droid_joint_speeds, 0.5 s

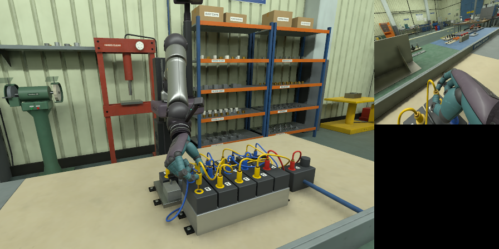R joints 13 61 -4 72 -9 -12 69, 801 -168 961, 62 35 -70, 54 -84 6, 2, tips 17 35 107, 19 58 109, 6 46 62, -10 44 55, -22 42 50. Torso joints 744. Base. Camera 1195 -350 1212, -90 35 -25, 37 93 -3

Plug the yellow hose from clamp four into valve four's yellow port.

[-0.01, 0.04, -0.01, -0.02, 0.02, 0.00, 0.00, 1.00, 0.003, 0.014, -0.013, 0.003, -0.013, -0.013, 0.000, -0.002, 0.002, 0.000, -0.002, 0.002, 0.000, 0.000, 0.000, 0.000, 0.000, 0.000, 0.000]
